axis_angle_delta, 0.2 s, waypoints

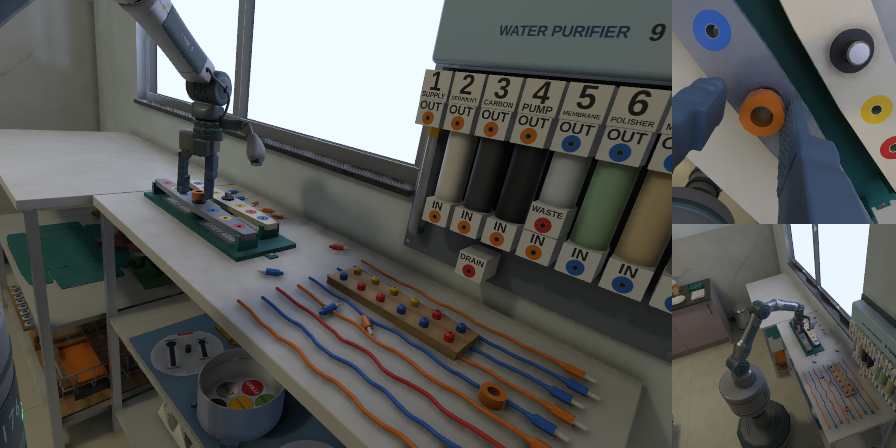R 483 433 915, 0 0 -100, 84 -54 0, 45. Base. Camera 292 -493 1197, 50 80 -33, 87 -48 15

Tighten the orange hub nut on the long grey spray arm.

position: 0.0 0.0 0.0; rotation: -0.06 0.06 1.00 1.0
base: 0.0 0.0 0.0
